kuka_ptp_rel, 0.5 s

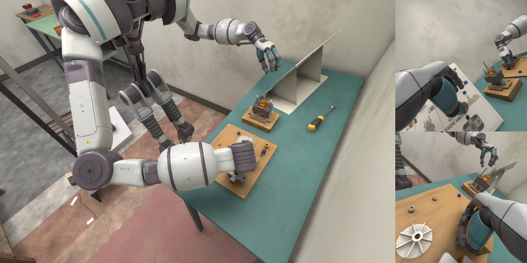R joints 63 38 -60 93 92 -71 -66, 611 -66 810, -2 7 -100, -26 96 7, 2, tips 24 40 133, 27 72 136, 8 54 88. L joints -15 40 29 126 95 -37 -48, 498 394 958, 53 -31 -79, -67 41 -61, 40, tips 21 -28 153, 30 -89 155, 6 -89 154. Torso joints 508. Base. Camera 802 -479 1524, -48 45 -76, 78 62 -12

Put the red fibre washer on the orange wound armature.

R: PTP_REL {A1 0.46, A2 0.26, A3 0.26, A4 1.09, A5 0.00, A6 -0.33, A7 1.00}
R: GRIP(0.0)
R: SET_middle({middle_x 0.1, middle_y 0.5, middle_z -5.1})
L: GRIP(40.9)
